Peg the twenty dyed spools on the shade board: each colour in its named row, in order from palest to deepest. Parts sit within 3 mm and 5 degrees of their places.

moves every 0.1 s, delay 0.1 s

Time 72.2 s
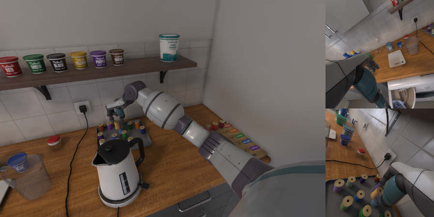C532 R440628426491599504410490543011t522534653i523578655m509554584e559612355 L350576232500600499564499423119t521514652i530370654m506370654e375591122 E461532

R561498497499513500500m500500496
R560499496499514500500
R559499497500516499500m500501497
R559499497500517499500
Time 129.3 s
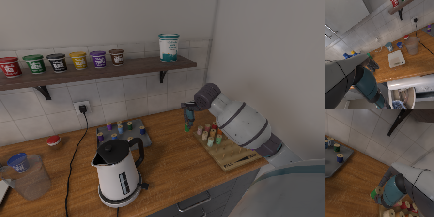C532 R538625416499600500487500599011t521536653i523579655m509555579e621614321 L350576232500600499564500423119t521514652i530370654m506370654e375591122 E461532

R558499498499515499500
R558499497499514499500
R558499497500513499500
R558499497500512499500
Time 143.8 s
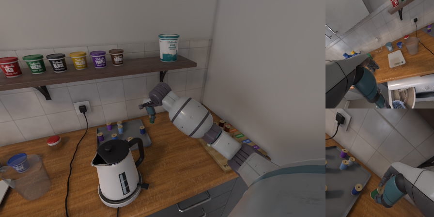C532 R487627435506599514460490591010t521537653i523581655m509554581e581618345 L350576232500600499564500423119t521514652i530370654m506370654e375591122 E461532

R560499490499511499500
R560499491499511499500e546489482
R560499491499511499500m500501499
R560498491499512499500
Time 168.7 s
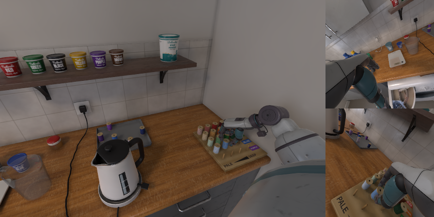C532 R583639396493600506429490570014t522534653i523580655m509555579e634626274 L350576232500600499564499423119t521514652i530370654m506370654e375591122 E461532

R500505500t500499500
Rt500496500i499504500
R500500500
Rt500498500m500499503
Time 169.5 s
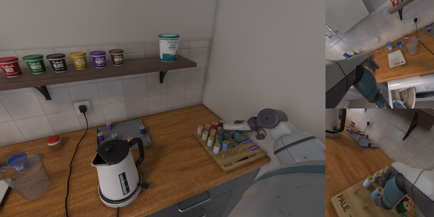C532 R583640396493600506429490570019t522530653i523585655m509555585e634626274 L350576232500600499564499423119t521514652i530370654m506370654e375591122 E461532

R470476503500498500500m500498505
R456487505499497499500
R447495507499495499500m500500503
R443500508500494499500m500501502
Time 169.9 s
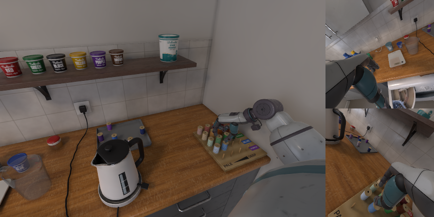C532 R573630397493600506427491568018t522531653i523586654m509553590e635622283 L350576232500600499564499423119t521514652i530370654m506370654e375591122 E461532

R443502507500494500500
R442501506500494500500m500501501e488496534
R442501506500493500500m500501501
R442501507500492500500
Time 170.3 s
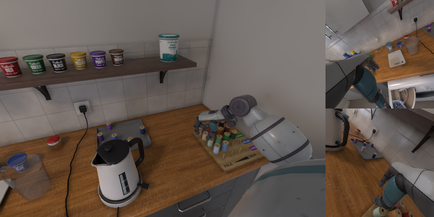C532 R550630400494600504422493562018t522531653i523586654m509553592e633619296 L350576232500600499564499423119t521514652i530370654m506370654e375591122 E461532

R442502507500492500500
R442502507500492500500
R443502507500492500500
R443501507500491500500e472495540
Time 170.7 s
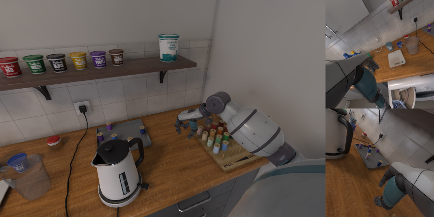C532 R527631403496600503415495553019t522531653i523586654m509554593e627615313 L350577232500600499564499423119t521514652i530370654m506370654e375591122 E461532

R442501507500491500500
R441502507499491500500
R441501508499492500500
R441501508500492501500
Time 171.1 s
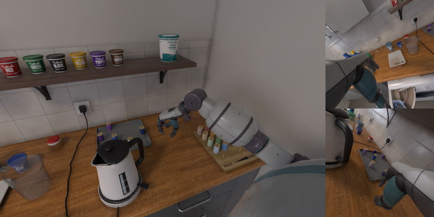C532 R501632406498600501409498541019t522531653i523586654m509554593e610613333 L350576232500600499564499423119t521514652i530370654m506370654e375590122 E461532

R441501507500491501500e447513526
R441501507500491500500e444513524
R441501507500492500500
R441501507500493500500
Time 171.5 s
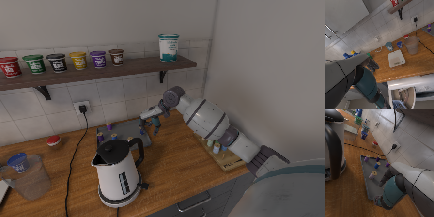C532 R480632408498600500405498532019t522531653i523586654m509554593e593616341 L350576232500600499564499423119t521514652i530370654m506370654e375591122 E461532

R442501507500493500500
R442501507501493499500
R443501506500494499500
R443502506500495500500
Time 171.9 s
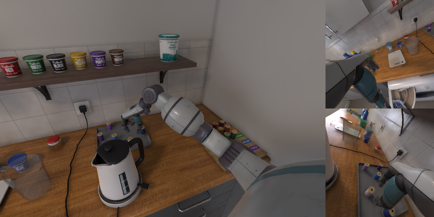C532 R457633411500600499402500522019t522531653i523586654m509554593e570617349 L350576232500600499564499423119t521514652i530370654m506370654e375591122 E461532

R446504507500496500500
R457509505501497500500
R470512504501498501500
R485511502
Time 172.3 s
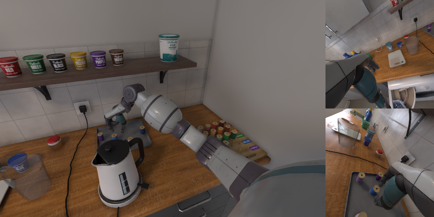C532 R436634413501600498401501516019t522531653i523586654m509554593e549616353 L350576232500600499564499423119t521514652i530370654m506370654e375591122 E461532

hold
hold
hold
hold
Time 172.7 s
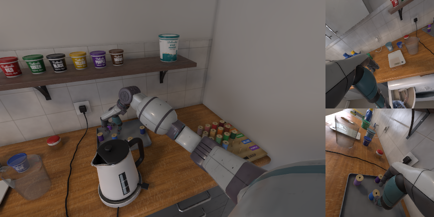C532 R432637414500600499401500515019t522531653i523586654m509554593e546616353 L350576232500600499564499423119t521514652i530370654m506370654e375591122 E461532

R500508500
R500515500
R500518500
R500514500
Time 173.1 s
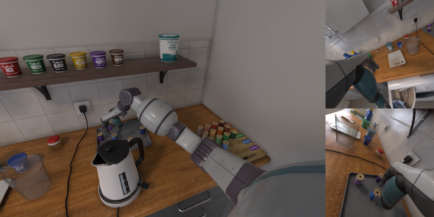C532 R432640414500600499401500515019t522531653i523586654m509554593e546617352 L350576232500600499564499423119t521514652i530370654m506370654e375591122 E461532

R500509500
R500505499
hold
hold
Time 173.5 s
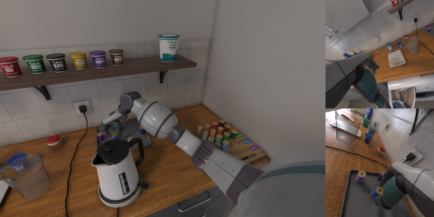C532 R432644414500600499401500515019t522531653i523586654m509554593e547619351 L350576232500600499564499423119t521514652i530370654m506370654e375591122 E461532

hold
R500500501t500503500i500498500
Rt500504500i500497500
Ri500497500
R500500500t499504500i500497500
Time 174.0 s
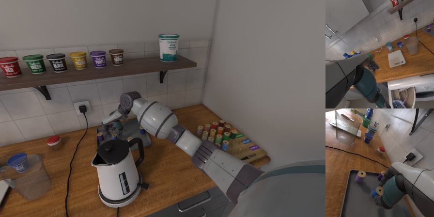C532 R432644414500600499401500515015t522534653i523584654m509554593e547619351 L350576232500600499564499423119t521514652i530370654m506370654e375591122 E461532

Ri500496500
R500497500t500503500
R501481500t501501500i500499500
R504465500500501500500t501505499i500496499m500500498
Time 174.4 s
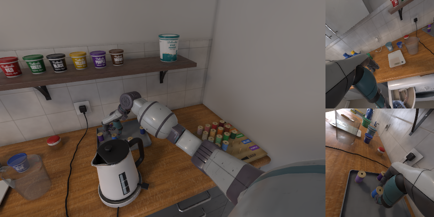C532 R432643414500600499401500515012t521535653i523582655m509554593e547618352 L350576232500600499564499423119t521514652i530370654m506370654e375591122 E461532

R518459499500503500500t501509498i501492498m500499496
R535468497500506499500i501491498
R550481496500509500500t501510498i502490498m500500496
R557491495499511500500m500500496
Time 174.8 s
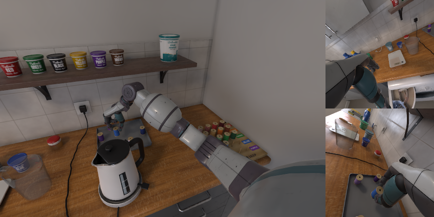C532 R441629413500600500402500521010t521537653i523581655m509553589e558615353 L350577232500600499564499423119t521514652i530370654m506370654e375591122 E461532

R561499495499513500500m500500496
R560499495499515500500m500500496
R560500495499517499500m500500496e556502481
R560499495499518499500
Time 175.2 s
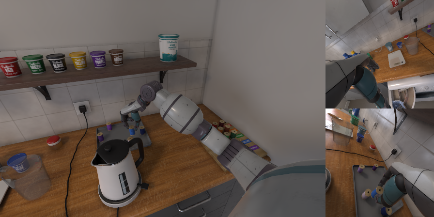C532 R462628412499600500407500536010t521537653i524581655m509554585e575616349 L350576232500600499564500423119t521514652i530370654m506370654e375591122 E461532

R560499495499519499500m500500496
R560499495500520499500
R560500495500520499500
R559500495500520499500t502510497m500502499
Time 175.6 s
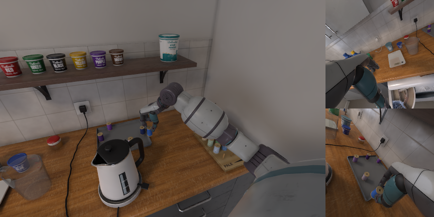C532 R486627410499600499420500560010t521537653i524581655m509554580e597615340 L350576232500600499564500423119t521514652i530370654m506370654e375591122 E461532

R558499495499520499500e541495472
R557499495499521499500
R557500496499521499500
R556500496500521499500
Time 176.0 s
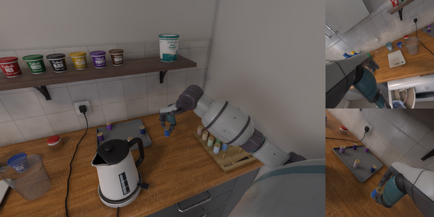C532 R510626408499600499440500580010t521537653i524581655m509556579e615613328 L350576232500600499564500423119t521514652i530370654m506370654e375591122 E461532

R557500496500521499500
R558500496500521499500
R559500496499520499500
R559500495499520498500
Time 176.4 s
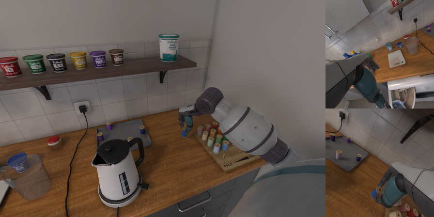C532 R533626406498600500465500594011t521537653i524581655m509556579e625615314 L350576232500600499564500423119t521514652i530370654m506370654e375591122 E461532

R560500495499520498500
R561500495499520498500
R561500496499519499500
R561499496500518499500
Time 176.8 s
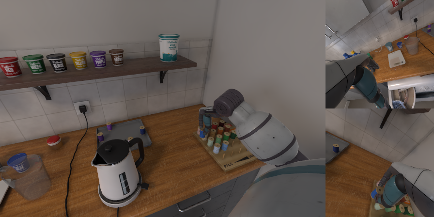C532 R560625404499600499495501600011t521537653i524581655m509556579e630621298 L350576232500600499564500423119t521514652i530370654m506370654e375591122 E461532

R561500496500516499500t503509498m500500499
R560501495499514498500
R556502495499512498500
R549504496500510498500
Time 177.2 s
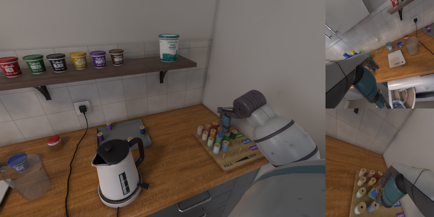C532 R581625402498600500515501599011t522537653i524581655m509556579e632624289 L350576232500600499564500423119t521514652i530370654m506370654e375591122 E461532

R534511497500507499500
R518514499499504499500
R506512500
hold
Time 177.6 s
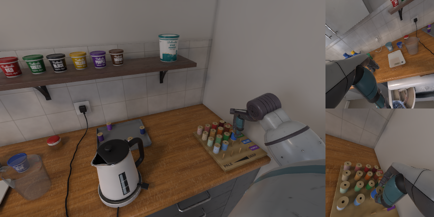C532 R596628401499600500525501597011t522537653i524581655m509556578e632626283 L350576232500600499564499423119t521514652i530370654m506370654e375591122 E461532

hold
hold
hold
R501501499
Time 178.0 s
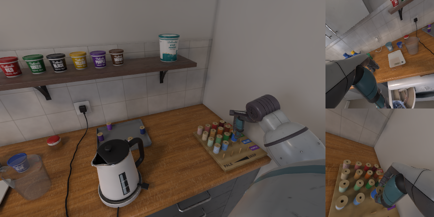C532 R596629401500600499525501597011t522537653i524581655m509556578e632626282 L350576232500600499564499423119t521514652i530370654m506370654e375591122 E461532

R501503499
R501505499
R500507500
hold
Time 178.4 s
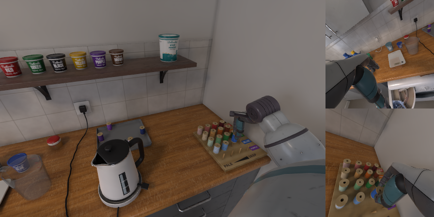C532 R596631400500600499525501597011t522537653i524581655m509556578e632627281 L350576232500600499564499423119t521514652i530370654m506370654e375591122 E461532

hold
hold
R500511500t501507498i500492498
R500521500t500502499i500497499
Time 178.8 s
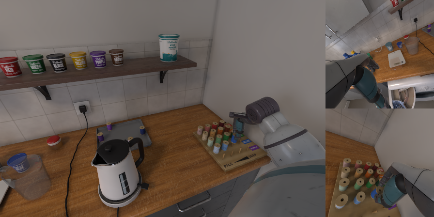C532 R596631401500600499525501597011t522537653i524581655m509556578e632627281 L350576232500600499564499423119t521514652i530370654m506370654e375591122 E461532

R500525499t500499500i500501500e498505489
R500520500
R500512500i500501500
Rt500499500i500501500
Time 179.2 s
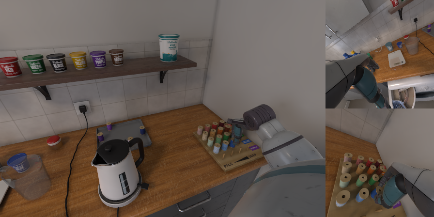C532 R596641400500600499525501597013t522535653i523582655m509556578e631629277 L350576232500600499564499423119t521514652i530370654m506370654e375591122 E461532

Rt500497500i500503500
hold
Rt500497500m500499502
R500498500m500499507
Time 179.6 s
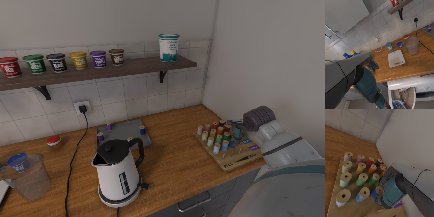C532 R596641400500600499525501597017t522532653i523585655m509555579e631629277 L350576232500600499564499423119t521514652i530370654m506370654e375591122 E461532

R499486500i499500500m500499511
R496473501m500500510
R482471504500499500500t499499500m500500507
R466479508500498500500
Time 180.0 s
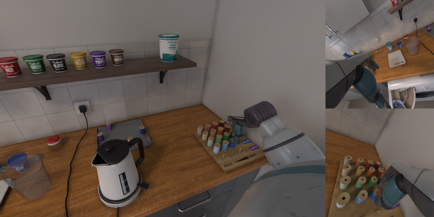C532 R593633401500600499525501597018t522532653i523585655m509554590e631627282 L350576232500600499564499423119t521514652i530370654m506370654e375591122 E461532

R453490512500497500500m500500502
R447497514500496500500m500500502e493492535
R444501514500495500500
R444501513500495500500
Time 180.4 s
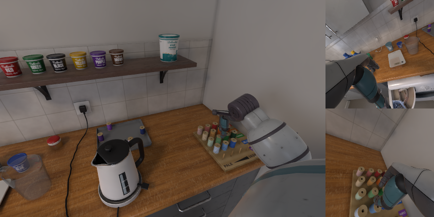C532 R576630405500600499521501598018t521531653i523585655m509554592e629626291 L350576232500600499564499423119t521514652i530370654m506370654e375591122 E461532

R444501513500495501500
R444501514500494501500
R444502514500493501500
R443502514500493501500
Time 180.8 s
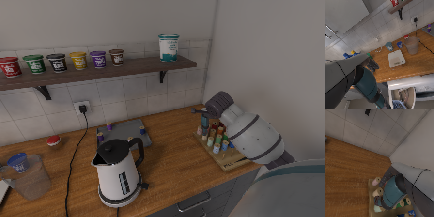C532 R553631411501600499513501599018t521531653i523585655m509554593e624623307 L350576232500600499564499423119t521514652i530370654m506370654e375591122 E461532

R443502514500493501500
R444501514500493501500
R444501513501493501500
R443501513501493502500
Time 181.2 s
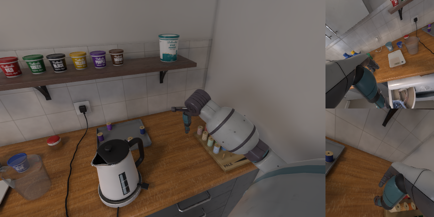C532 R531632416501600499504501600018t521531653i523585655m509554593e614621321 L350576232500600499564499423119t521514652i530370654m506370654e375591122 E461532

R443502513500493502500
R443502514500493501500
R443502514501494501500
R442501514501494501500
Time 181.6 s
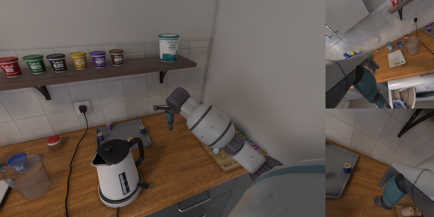C532 R508632422501600499495501600018t521531653i523585655m509554593e598622333 L350576232500600499564499423119t521514652i530370654m506370654e375591122 E461532

R442501514501494501500
R443501514500495501500
R444504513500495501500
R447505513501496501500e457500513
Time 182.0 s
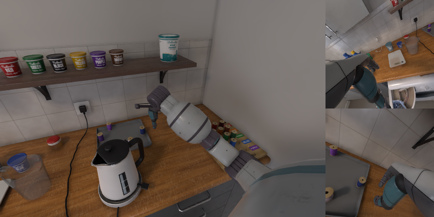C532 R485633428501600498488502599018t521531653i523585655m509554593e579624342 L350576232500600499564499423119t521514652i530370654m506370654e375591122 E461532

R458510510501497501500
R471512507
R485511502
hold
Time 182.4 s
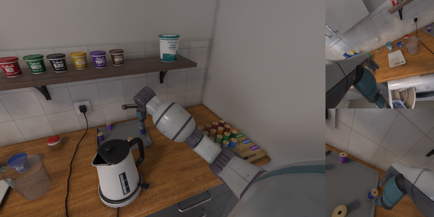C532 R470637431501600499484502599018t521531653i523585655m509554593e564624346 L350577232500600499564499423119t521514652i530370654m506370654e375591122 E461532

R500501500
hold
hold
Re505496503
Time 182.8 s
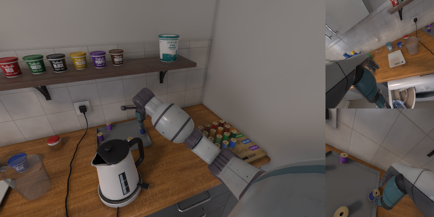C532 R470637431500600499484501599018t521531653i523585655m509554593e563624345 L350576232500600499564499423119t521514652i530370654m506370654e375591122 E461532

Re513487509
Re519479513
Re520476514
R500500500e519475514
